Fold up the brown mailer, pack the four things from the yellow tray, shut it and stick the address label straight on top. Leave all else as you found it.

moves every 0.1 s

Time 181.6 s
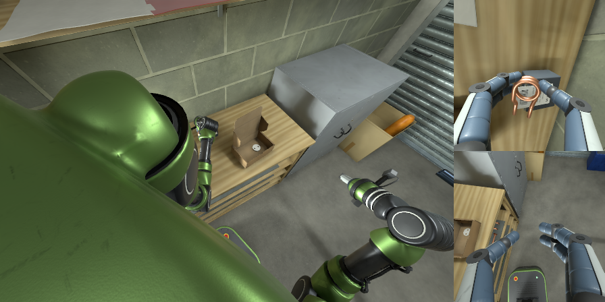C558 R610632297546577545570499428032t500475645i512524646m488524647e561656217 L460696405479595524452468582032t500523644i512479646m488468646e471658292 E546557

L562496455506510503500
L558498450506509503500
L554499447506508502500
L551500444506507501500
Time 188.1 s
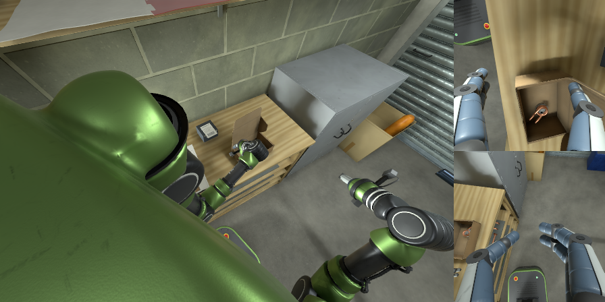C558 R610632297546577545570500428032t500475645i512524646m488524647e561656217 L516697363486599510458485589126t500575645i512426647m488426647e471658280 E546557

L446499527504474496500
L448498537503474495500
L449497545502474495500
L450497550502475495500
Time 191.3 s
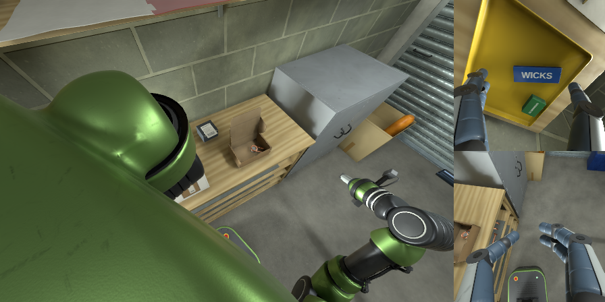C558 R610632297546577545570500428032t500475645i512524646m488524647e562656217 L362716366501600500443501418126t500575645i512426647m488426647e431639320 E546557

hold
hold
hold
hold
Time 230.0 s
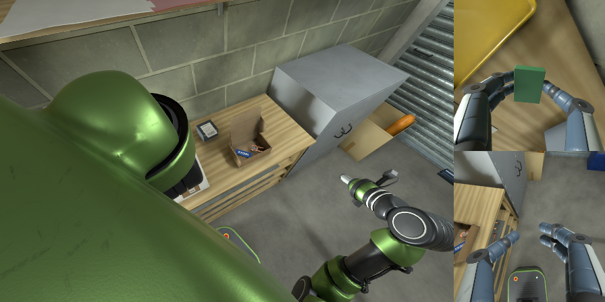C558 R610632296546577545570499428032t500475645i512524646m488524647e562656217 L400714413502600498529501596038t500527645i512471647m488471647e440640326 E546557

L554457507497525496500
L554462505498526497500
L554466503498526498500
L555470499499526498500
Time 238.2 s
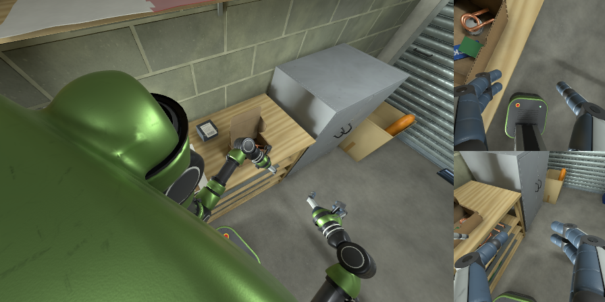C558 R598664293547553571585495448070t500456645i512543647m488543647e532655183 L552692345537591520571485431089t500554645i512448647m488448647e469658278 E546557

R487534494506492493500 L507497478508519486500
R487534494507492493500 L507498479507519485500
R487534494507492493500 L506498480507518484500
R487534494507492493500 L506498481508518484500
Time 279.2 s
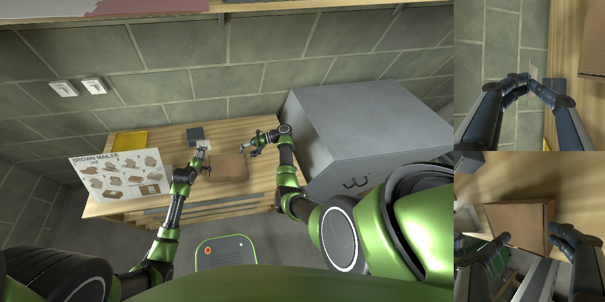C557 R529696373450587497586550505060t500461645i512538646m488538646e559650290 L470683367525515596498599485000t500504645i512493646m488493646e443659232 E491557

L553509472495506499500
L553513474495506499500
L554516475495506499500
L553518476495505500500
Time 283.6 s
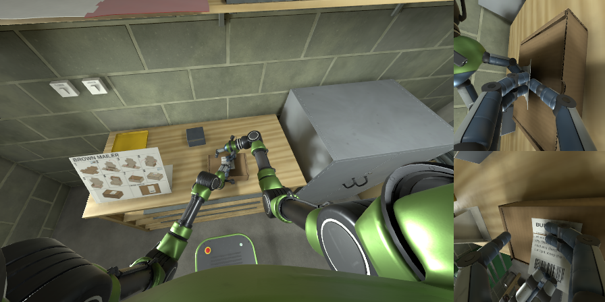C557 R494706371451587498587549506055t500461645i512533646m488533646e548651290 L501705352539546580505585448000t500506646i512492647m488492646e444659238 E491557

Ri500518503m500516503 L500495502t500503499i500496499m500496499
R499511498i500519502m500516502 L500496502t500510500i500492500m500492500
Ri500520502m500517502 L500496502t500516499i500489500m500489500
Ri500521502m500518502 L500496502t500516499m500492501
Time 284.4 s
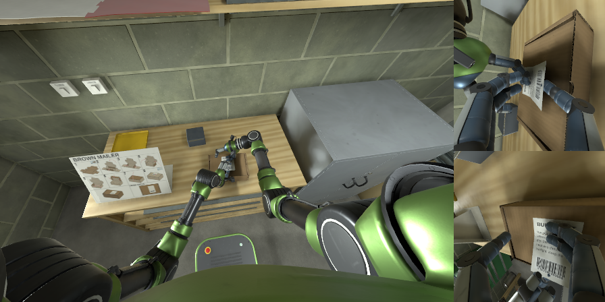C557 R494705371451587498587549506057t500461645i512534646m488535647e548651290 L501702354539546580505585448031t500528645i512480646m488480647e445659239 E491557

Ri500524501m500520501 L500499490t500497500
Ri500525501m500521501 L501500486t500496500
Ri500526500 L501500483t500495499
Rm500522501 L502500481t500495499
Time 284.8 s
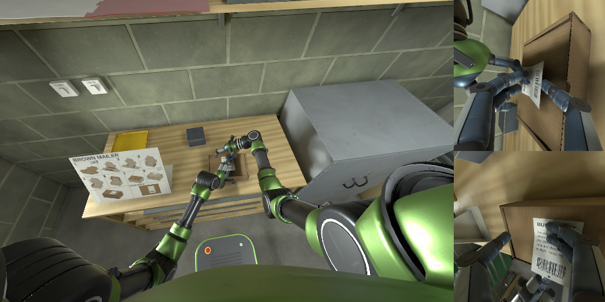C557 R494705371451587497587549505057t500461645i512534646m488535647e548651289 L502702351538545580505586449028t500525646i512480646m488480647e444659237 E491557

Ri500527500 L502499479t500494498
Ri500528500m500523500 L502499477
L501498480t500495498
hold
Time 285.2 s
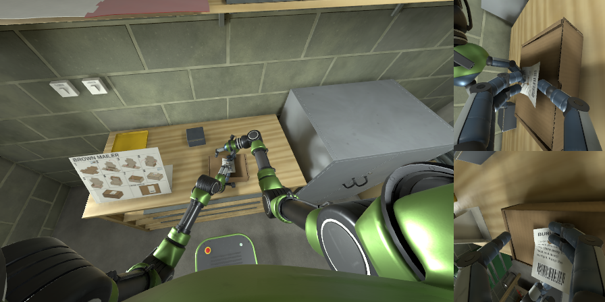C557 R494705372452588498587548506061t500461645i512539647m488539646e548651290 L502702346539546580505586449024t500522645i512480646m488480647e443659234 E491557

Rm500520500
L500500496
Rm500519500 Lt500499499
Lt500501501
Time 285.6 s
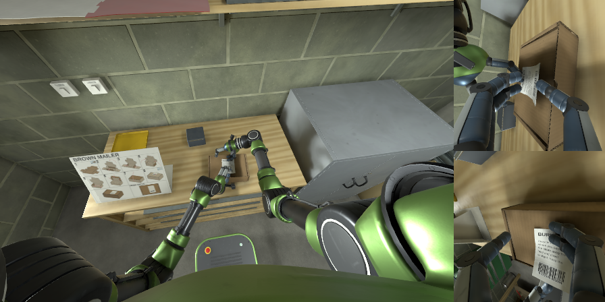C557 R494705372452588498587548506061t500461645i512539647m488539646e548651290 L502702345539546580505585448022t500519644i512480646m488480647e442659233 E491557

Lt500502501
Ri500522499
Ri500522500m500518501 L500501503
L500502504
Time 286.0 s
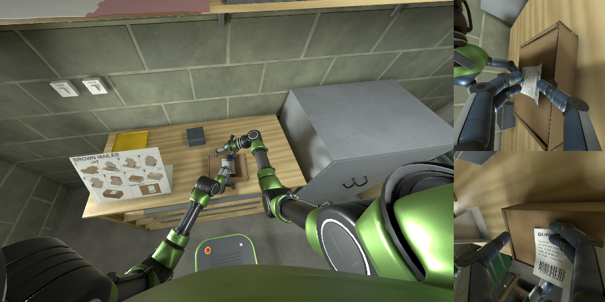C557 R494705372452588498587548506061t500461645i512539647m488539646e548651290 L502702345539546580505585448024t500521645i512480646m488480647e442659233 E491557

hold
Ri500521500
Rm500517501
hold
hold
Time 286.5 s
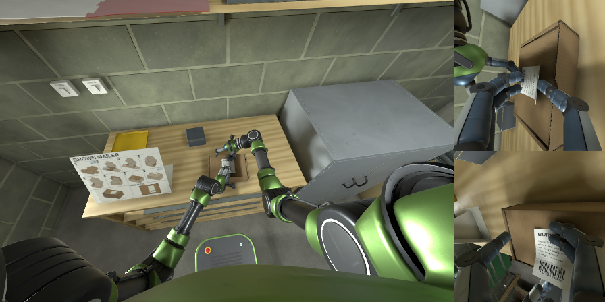C557 R494705372452588498587548506061t500461645i512539646m488539646e548651290 L502702346539546580505585448024t500521645i512480646m488480647e442659233 E491557

Ri500520500 L500497502
Rm500516501 L500493502
L500490502
L500489502
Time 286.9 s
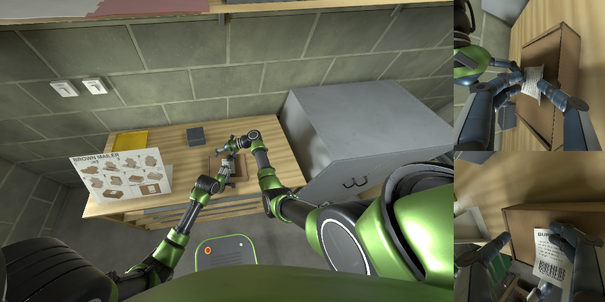C557 R494705372452588498587548506061t500461645i512539646m488539646e548651290 L502700346539546580505585448024t500521645i512480646m488480647e442659233 E491557

hold
Ri500519500
hold
Rm500515501
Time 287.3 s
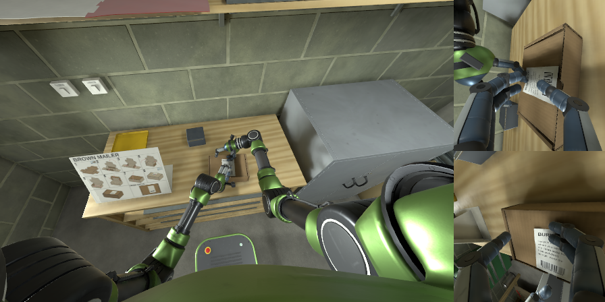C557 R494705372452588498587548506061t500461645i512539646m488539646e548651290 L502699346539546580505585448024t500521645i512480646m488480647e442659233 E491557

hold
Ri500519501m500515502
R500510497 L501503497501497502500
R501501497i500519501 L503509490503491506500
R501494493 L504513483507487510500
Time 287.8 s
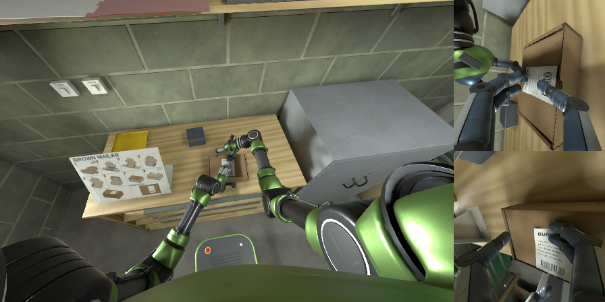C557 R494704372452588498587548506062t500461645i512540647m488539647e548651290 L502699345536546581505586449024t500521645i512480646m488480647e442659232 E491557

R502491486i500518500 L505514478511485511500
R503492481i500514499m500511499 L505511476516487510500
R503496481i500508499m500505499 L504506477520491508500
R502502485i500501499m500494499 L503504480522496506500
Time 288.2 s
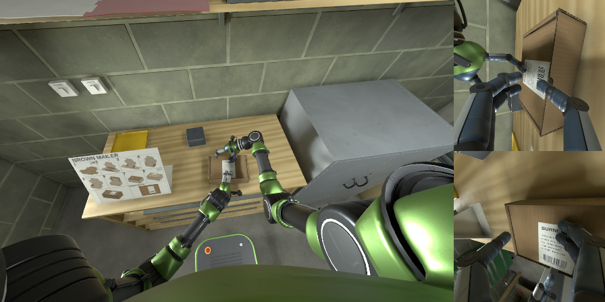C557 R494702366451587497587549506075t500461645i512554647m488552648e548653283 L503703337518537591501592462024t500521645i512480646m488480647e437658227 E491557

R501509492i500495500m500488499 L501504484524500503500
R500514496i500492500m500488499 L500510490523502502500
R500517498i500491500 L500517497521504501500
R498517498i500490500 L500524504516504500500
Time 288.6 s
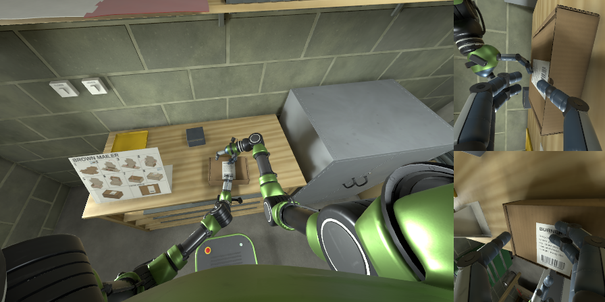C557 R495704366451587498587549506065t500461645i512547646m488539647e548653283 L503705335517514598498599486024t500521645i512480646m488480647e433658226 E491557

R497515498i500492501 L499529510510503500500
R497510498i500497502 L499525511505502500500
R497506497i500499503 L499517509502501500500
R497504493m500504501 Lt500512504
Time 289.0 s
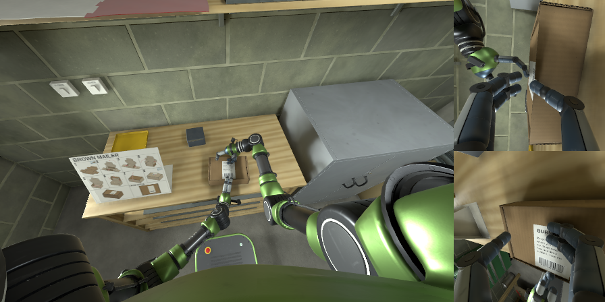C557 R495705367451587499587549506058t500461645i512536645m488535646e548653285 L503712337520504598498600496011t500508640i512480646m488480647e436658228 E491557

R498504488i500501502 Lt500518506
R498504486i500501502m500504501 Lt500522508
Lt500526509
Ri500501501m500504500 Lt500530510
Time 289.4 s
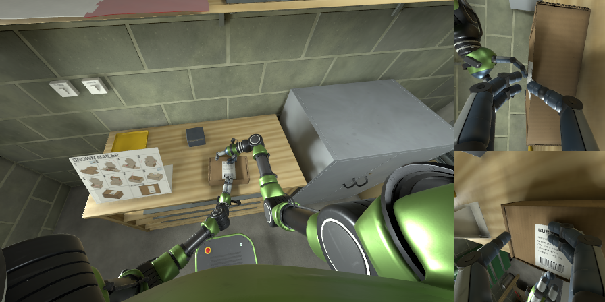C557 R495705366451587500587549508060t500461645i512538647m488538647e549653282 L504712337521504598498600496008t500506639i512480646m488480647e436658228 E491557

Lt500533510
Rm500503500 Lt500537510
Ri500499500 Lt500540510
R499506490 L498504506t500542509
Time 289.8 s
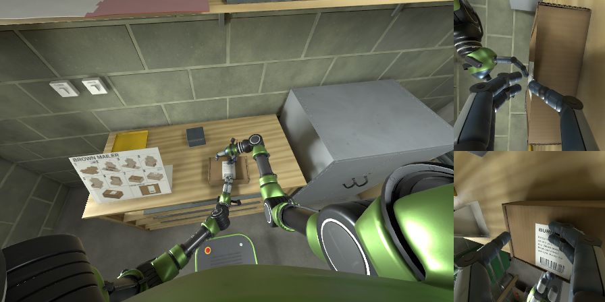C557 R495705366451587500587549509061t500461645i512539647m488539647e549653283 L504712337520504598498600496010t500507640i512480646m488480647e436658228 E491557

R500505495495503500500 L498500503t500543508
R500502501495504500500 L499496499t500544507
R501497502i500498500m500501500 L499496499t500545506
R500491502 L499499498
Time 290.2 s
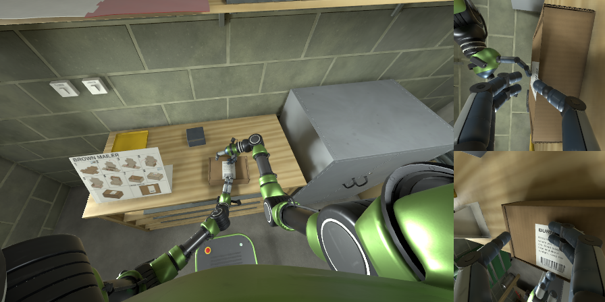C557 R495705366451587499587549506061t500461645i512539647m488539647e549653283 L504709336520504598498600497019t500517644i512480646m488480647e435658227 E491557

R500488500497502501500 L499502491
R501487496m500499500 L499499482t500514501
R501490484i500500499 L495491471t500480498
R501494471 L487488465t500473498
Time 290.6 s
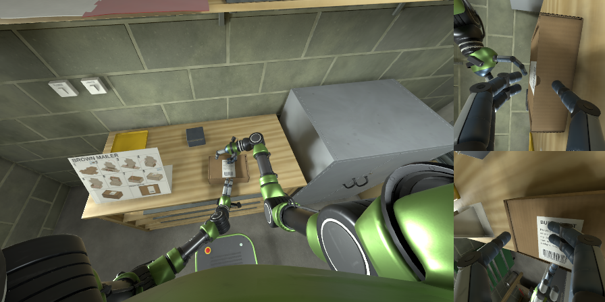C557 R495701364450587498587550504060t500461645i512538647m488539647e549654280 L503709331520505598498600495045t500542648i512480646m488480647e431657224 E491557

R501499465m500499500 L481486464t500480497
R501503467 L477485466t500490498
R501508478 L475484469
R500513488 L474484471t500498500
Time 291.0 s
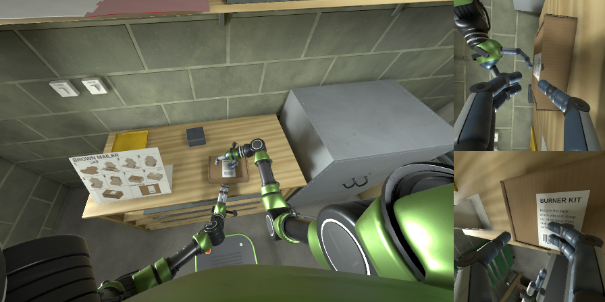C557 R495701355450587498587550504060t500461645i512538646m488539647e550656272 L497705321520505598498600495025t500522645i512480646m488480647e421654219 E491557

R500516495 L472483474
R500517498 L470482476
R500512499 L469480478
L469480481
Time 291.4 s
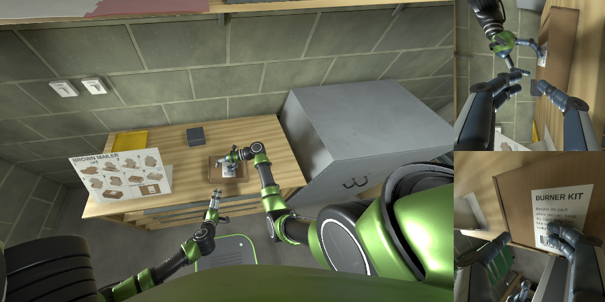C557 R495706354450587498587550504058t500461645i512536646m488536646e550657271 L488699313520505598498600495024t500521645i512480646m488480647e411650212 E491557

Ri500503501 L477486487
R499504499m500503501 L487492493
R499497499i500505502m500504501 L495497498
R499490499i500506502m500505501
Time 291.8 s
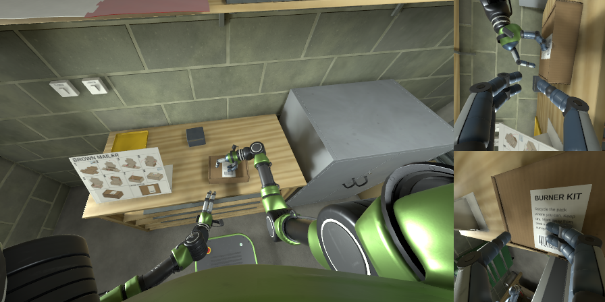C557 R495706355451587498587549504057t500461645i512535646m488536646e550657272 L482696310520505598498600495024t500521645i512480646m488480647e406646208 E491557

R499486497i500506502m500505501
R500485494m500502500
R501489485i500499500m500499500
R502495476i500498499
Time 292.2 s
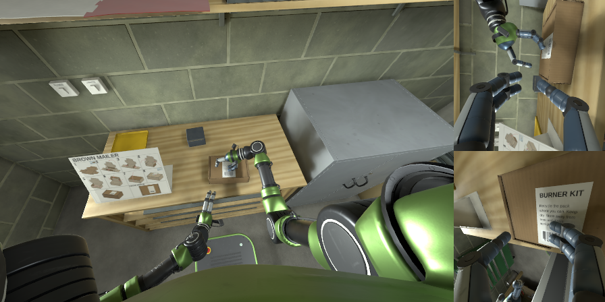C557 R495702353450587498587550504062t500461645i512540648m488540647e551657269 L482696310520505598498600495024t500521645i512480646m488480647e406646207 E491557

R502501473
R501504476
R501508484
R500512491
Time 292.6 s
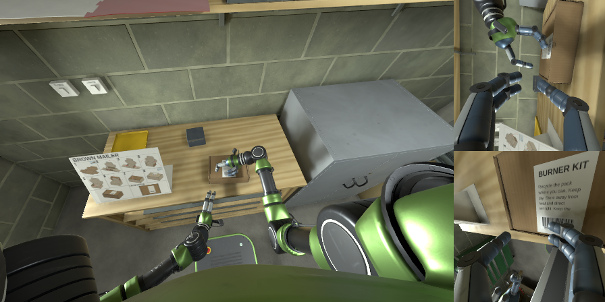C557 R496703346450587498587550504061t500461645i512538647m488539647e551658262 L482696310520505598498600495024t500521645i512480646m488480647e407646207 E491557

R500514497
R500514499
R500510499
hold
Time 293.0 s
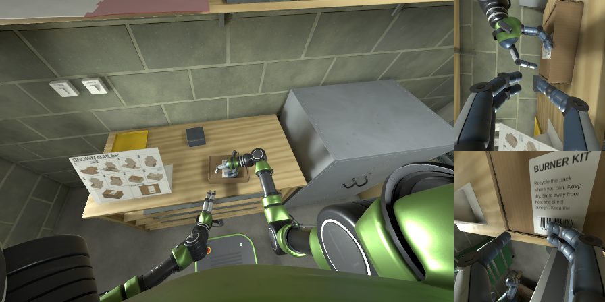C557 R496706345450587498587550504058t500461645i512535646m488536646e551658262 L482696310520505598498600495024t500521645i512480646m488480647e406646207 E491557

hold
R499504499i500504501m500503501
R499497499i500505501m500504501
R499488499i500506501m500505501
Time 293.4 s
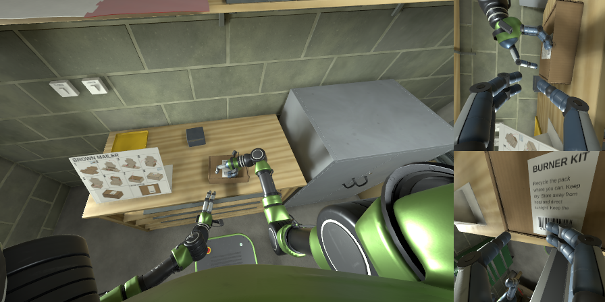C557 R496706345451587498587549504058t500461645i512536646m488536646e551658262 L482696310520505598498600495024t500521645i512480646m488480647e406646207 E491557

R499481499i500507501m500505501
R502476498i500503501m500502500
R515473493i500499500m500499500
R530471488
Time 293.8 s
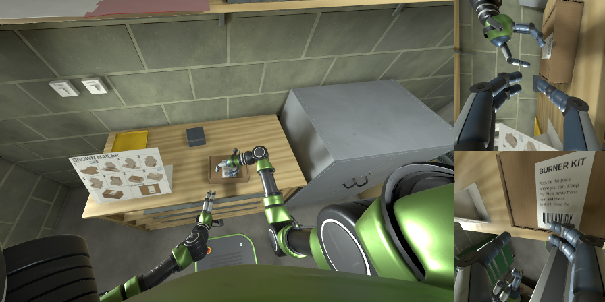C557 R498699344450587498587550504061t500461645i512540647m488539647e552658261 L482696310520505598498600495024t500521645i512480646m488480647e407646207 E491557

R542469484
R547469482i500499500
R548468481500501500500
R549468481
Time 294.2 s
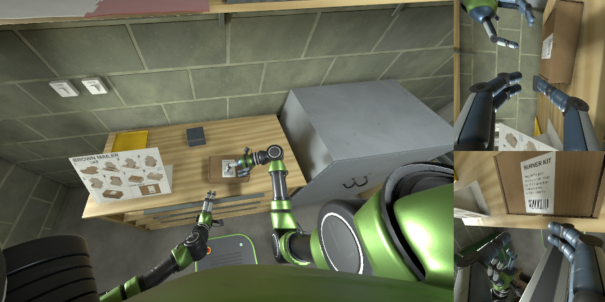C557 R512689339450586499586550503061t500461645i512539647m488539647e553659255 L482696310520505598498600495024t500521645i512480646m488480647e406646207 E491557

R549468481
R546470482
R534478486
hold
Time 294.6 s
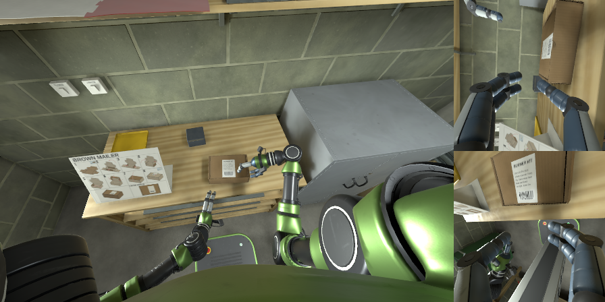C557 R525680334450586499586550503061t500461645i512538647m488538647e553659252 L482696310520505598498600495024t500521645i512480646m488480647e406646207 E491557

R508495496
hold
hold
hold
hold
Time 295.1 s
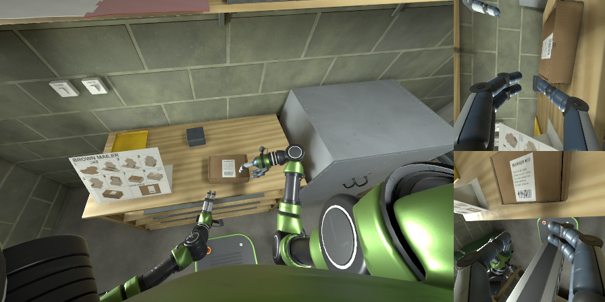C557 R526680334450587499587550503061t500461645i512538647m488538647e553659252 L482696310520505598498600495024t500521645i512480646m488480647e406646207 E491557

hold
L500499497
R501500499 L500499496
hold
hold
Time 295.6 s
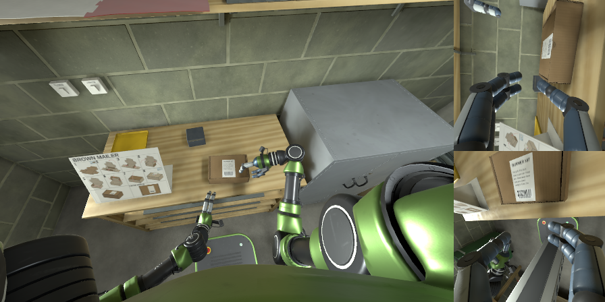C557 R526680334450587499587550503061t500461645i512538647m488538647e553659252 L482696309520505598498600495024t500521645i512480646m488480647e406646207 E491557

hold
hold
hold
hold
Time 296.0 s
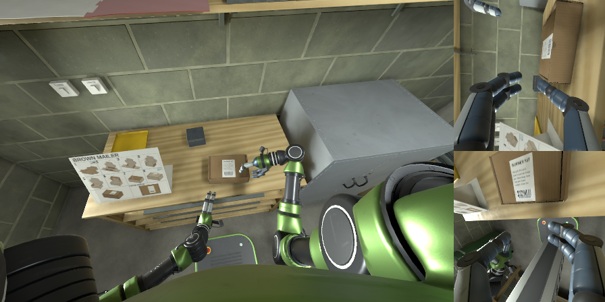C557 R526680334450587499587550503061t500461645i512538647m488538647e553659252 L482696309520505598498600495024t500521645i512480646m488480647e406646208 E491557

hold
hold
hold
hold
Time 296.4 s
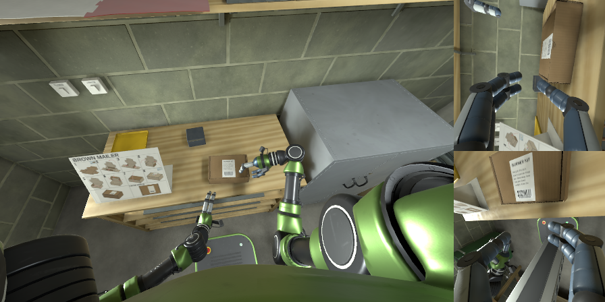C557 R526680334450587499587550503061t500461645i512538647m488538647e553659252 L482696309520505598498600495024t500521645i512480646m488480647e406646208 E491557

done
